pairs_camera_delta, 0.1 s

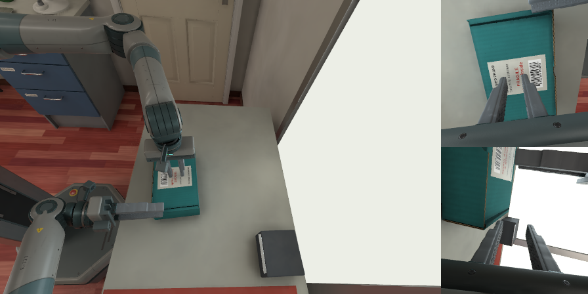R -178 183 579, 95 5 31, 28 -55 -78, 44. L -147 84 661, -7 56 83, -99 8 -14, 27. Base. Camera 713, 8 -55 -83

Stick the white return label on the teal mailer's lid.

R: position x=+33 y=+38 z=-51 grip=+16 | L: position x=-26 y=+9 z=+8 rotation rx=+0.0 ry=-0.3 rz=+0.2 | base forward=+0 left=+0 turn_left=+0.0
